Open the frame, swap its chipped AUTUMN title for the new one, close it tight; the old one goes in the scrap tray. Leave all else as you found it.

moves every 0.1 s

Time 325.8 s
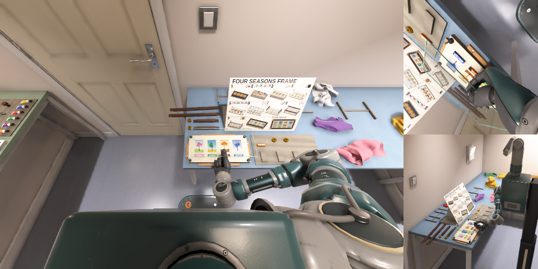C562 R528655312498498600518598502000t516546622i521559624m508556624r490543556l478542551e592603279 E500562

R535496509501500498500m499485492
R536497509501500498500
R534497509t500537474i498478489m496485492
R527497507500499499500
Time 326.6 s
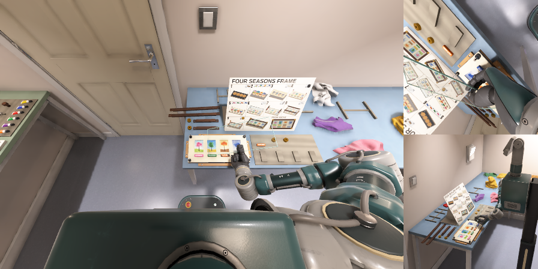C562 R547653317497498600520598503000t511547621i524556624m505559624r490543556l478542551e607588272 E500562

hold
hold
Rt505537475m498479489
B499497500
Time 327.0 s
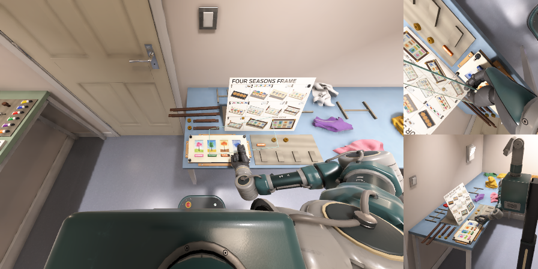C562 R547653317498498600520598503000t513546622i527555623m507559624r490543556l478542551e607588272 E500562

B498491500
Rt506537474 B496484500
B494478499
R501500499 B492473499
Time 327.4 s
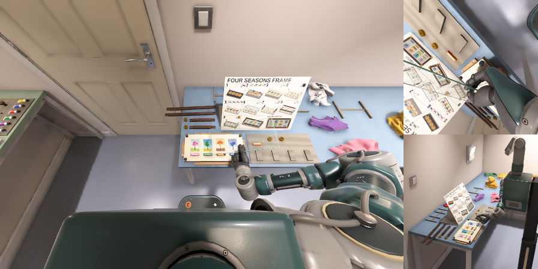C562 R548653317498498600520598503000t514546622i527555623m508559624r490543556l478542551e606587272 E500562

B491468500
Rt506537474i492482490 B490463500
B489459499
B488455499
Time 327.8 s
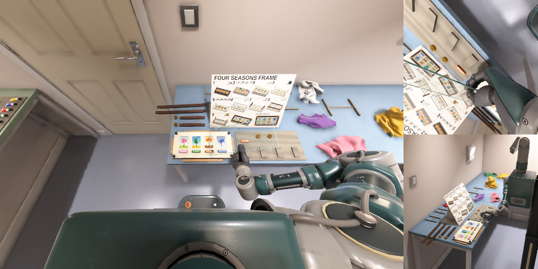C562 R547653317498498600520598503000t514546622i526555623m508559625r490543556l478542551e605587272 E500562

B488453499
Rt508537474i493481490 B487451500
B487450499
B486449499
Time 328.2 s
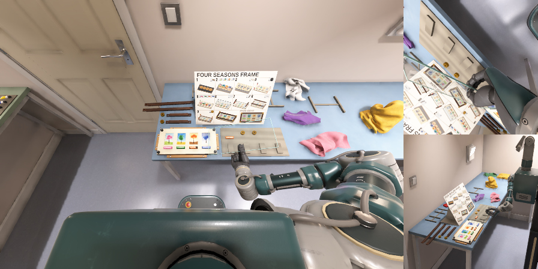C562 R547653317498498600520598503000t514546622i525556624m508558624r490543556l478542551e604588273 E500562

B486450499
B487451500
B487453500
B488455499
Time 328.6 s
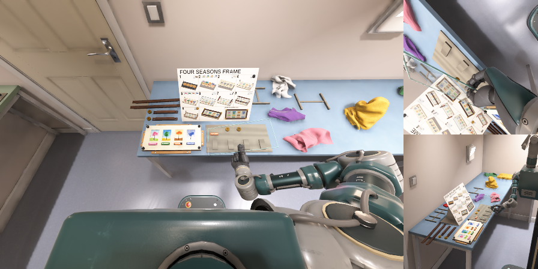C562 R547654317498498600520598503000t514546622i525556624m508558624r490543556l478542551e604588273 E500562

B489459499
B490463499
Rt508538473 B491468500
B493473500
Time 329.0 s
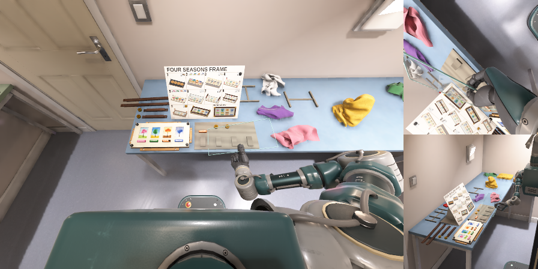C562 R547653317497498600520598503000t514546622i525556624m508558624r490543556l478542551e605588273 E500562

B495479500
B496484500
B497490500
hold
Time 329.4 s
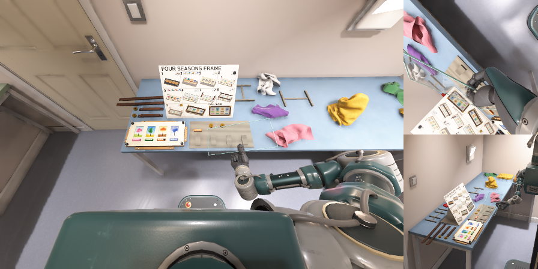C562 R546653317497498600520598503000t514546622i525556624m508558624r490543556l478542551e606588272 E500562

Rt509538473i494479489m497480488
hold
hold
hold
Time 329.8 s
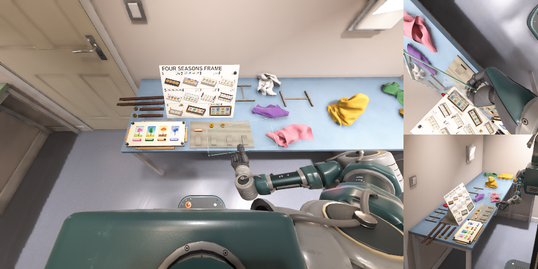C562 R547653317498498600520598503000t514546622i525556624m506558624r490543556l478542551e607588272 E500562

hold
hold
hold
R499500499500500501500
R499502500500500503500
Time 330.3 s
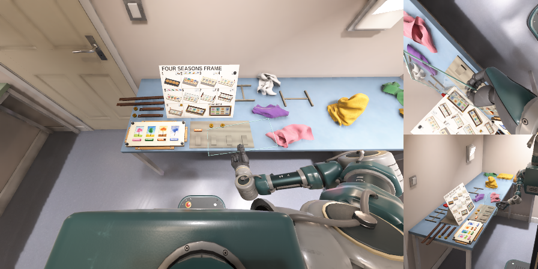C562 R547654317498498600520598503000t514546622i525556624m506558624r490543556l478542551e607588272 E500562

R500504500501500506500
R500506500501501508500t510538473i494478489m499479488
R500506500500501508500
R500506501500500508500
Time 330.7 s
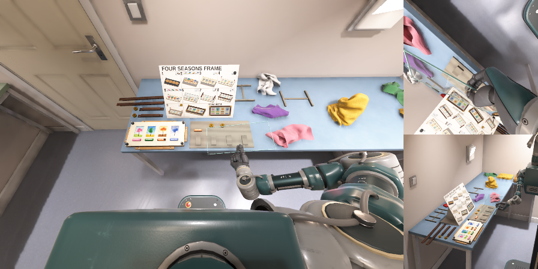C562 R547656318499497600511599503000t515546622i525557624m506558624r490543556l478542551e608587271 E500562

R500507501500500509500
R500507500500500509500
R500506500500501508500
R500507500501501507500
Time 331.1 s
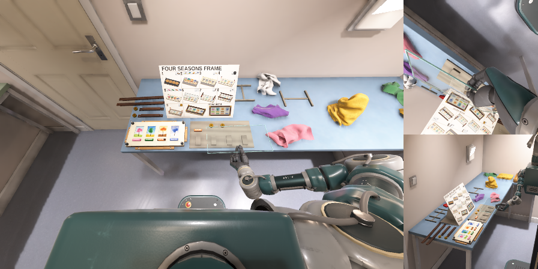C562 R548659318500498600496600502000t515546622i524557624m505558624r490543556l478542551e609586269 E500562

R500512500501500505500
R499518500500500503500
R499518500
R499515500
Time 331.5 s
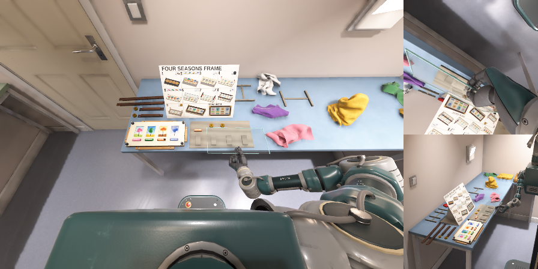C562 R548666319501497600491600503000t515546622i524557624m505558624r490543556l478542551e607590269 E500562

R499513499
R499512499t511538473i495477488
R499510499
R499509499e496503504
